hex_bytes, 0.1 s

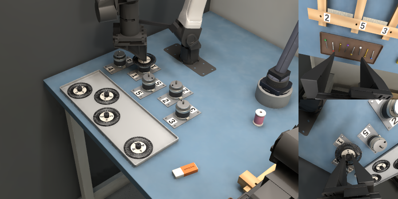R -10 670 966, 0 100 0, 4 0 -100, 21. L 246 625 363, -3 100 7, 62 7 -78, 75. Camera 1532, 1 66 75, 100 -1 0

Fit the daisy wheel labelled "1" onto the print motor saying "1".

7F88017E47FC7F98039E7800800800800800800000
